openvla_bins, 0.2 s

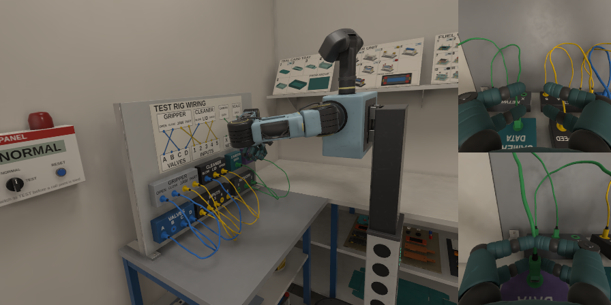R 169 52 1412, 8 97 23, -59 23 -78, 0, tips 19 -5 106, 19 5 106, -19 13 107, -19 -12 107. L 121 44 1206, 8 97 23, -60 23 -77, 22, tips 19 19 109, 19 -19 109, -19 -19 109, -19 20 109. Base. Camera 602, -8 -97 -23

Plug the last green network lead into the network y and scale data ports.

126 128 130 128 128 128 0 128 128 128 128 128 128 128 128 128 128 128 128 128 128 128 128 128 128 50 128 128 128 128 128 128 128 128 128 128 128 128 128 128 128
